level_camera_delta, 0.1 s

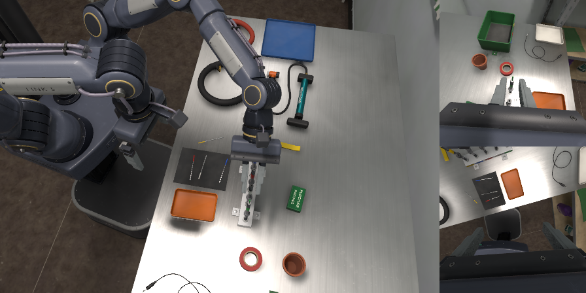R -151 602 336, 0 100 0, -37 0 -93, 110. L 69 729 278, -8 71 -70, -99 0 12, 22. Camera 939, -1 88 47, 100 1 0

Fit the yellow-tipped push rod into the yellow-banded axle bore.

R500500500500500500500 L496502506502501499500
